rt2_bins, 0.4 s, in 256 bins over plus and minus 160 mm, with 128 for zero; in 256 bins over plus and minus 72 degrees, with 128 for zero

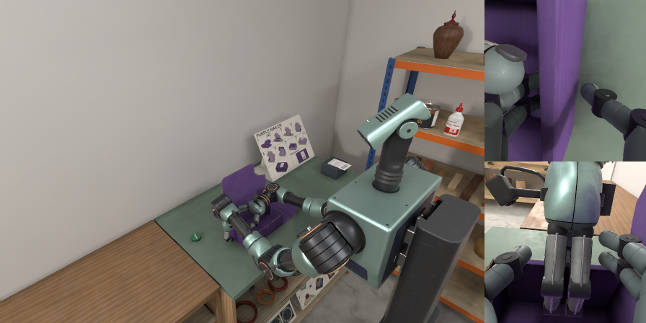R 578 104 105, -4 98 -18, 99 7 14, 66, tips 0 -42 145, 12 40 147, -12 41 147. L 580 117 34, 1 -29 -96, -4 95 -29, 29, tips 0 24 145, 12 -23 146, -12 -23 146. Base. Camera -194 714 1008, 66 -55 -51, -66 -75 -4

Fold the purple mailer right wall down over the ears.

0 115 48 150 127 123 129 122 128 128 128 128 128 128 128 127 128 128 130 143 121 127 128 168 128 134 128 128 122 128 128 122 128 128 128 128
